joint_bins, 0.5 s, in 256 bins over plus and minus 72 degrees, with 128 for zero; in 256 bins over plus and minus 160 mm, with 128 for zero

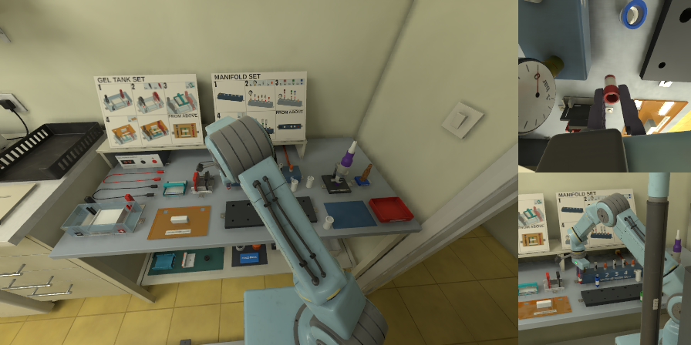R joints -42 43 -21 88 1 61 73, 565 275 70, 1 0 -100, -96 -27 -1, 18. Torso joints 445. Base. Head -4 44. Camera 21 178 636, 72 -5 -70, -7 -100 0

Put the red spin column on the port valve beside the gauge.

138 118 136 116 109 152 86 0 128 128 128 128 128 128
